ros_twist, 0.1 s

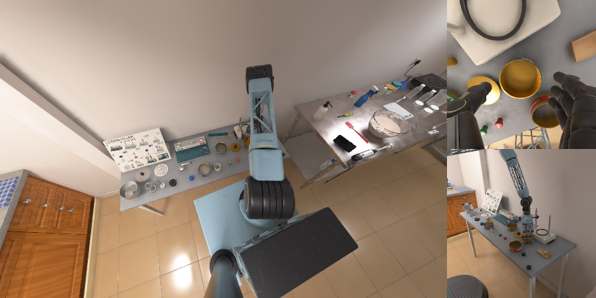R 629 -356 95, 0 0 -100, -59 -81 0, 121, tips 0 -73 176, 30 71 178, 0 71 178, -30 71 178. Camera 3 176 1201, 48 -20 -85, -39 -92 0

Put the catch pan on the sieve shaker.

twist: {linear: {x: 0.010, y: 0.002, z: -0.102}, angular: {x: 0.00, y: 0.00, z: 0.00}}
gripper: {position: 0.113}
thumb: {thumb_x: 0.000, thumb_y: 0.000, thumb_z: 0.000}
index: {index_x: 0.000, index_y: 0.000, index_z: 0.000}
middle: {middle_x: 0.000, middle_y: 0.000, middle_z: 0.000}
ring: {ring_x: 0.000, ring_y: 0.000, ring_z: 0.000}
